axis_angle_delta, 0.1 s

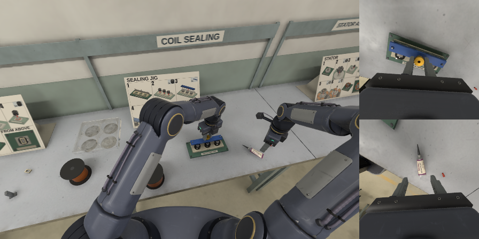R 443 -414 107, 0 0 -100, 80 -60 0, 60. L 512 -149 75, 0 0 -100, 47 -88 0, 26. Base. Head 0 49. Camera 51 -2 742, 66 0 -75, 0 -100 0

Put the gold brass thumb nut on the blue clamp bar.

right position: 0.0 0.0 0.0; rotation: -0.66 -0.45 -0.61 0.1
left position: 0.0 0.0 -0.2; rotation: -0.99 0.09 -0.05 0.1; gripper: 2.1
head: -0.2 0.0
